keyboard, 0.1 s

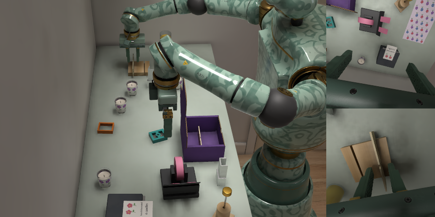R -132 1114 1636, 0 100 -1, -100 0 -3, 30. L 11 795 883, 0 100 0, 6 0 -100, 110. Base. Camera 1170, 0 65 76, 100 0 0

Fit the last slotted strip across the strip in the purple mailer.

R> f3
